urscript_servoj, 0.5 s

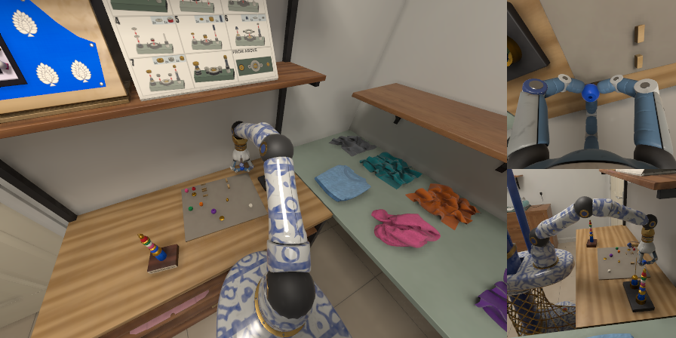R joints 26 55 28 64 -24 66 -37, 642 -122 852, 0 0 -100, 78 62 0, 20, tips 0 -20 132, 15 9 132, -15 9 132. Torso joints 473. Base. Camera 14 115 1501, 65 -32 -69, -44 -90 0
servoj([0.4553, 0.9525, 0.4837, 1.1231, -0.4252, 1.1548, -0.6515])
rq_move(218)
set_thumb([0.000, -0.020, 0.132])
set_index([0.015, 0.009, 0.132])
set_middle([-0.015, 0.009, 0.132])
set_torso([0.473])
set_base([0.000, 0.000, 0.0000])

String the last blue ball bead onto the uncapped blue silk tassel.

servoj([0.5925, 0.7833, 0.5406, 1.1272, -0.3812, 1.3243, -0.7649])
rq_move(244)
set_thumb([0.000, -0.018, 0.130])
set_index([0.012, 0.006, 0.129])
set_middle([-0.012, 0.007, 0.129])
set_base([0.000, 0.000, -0.0001])
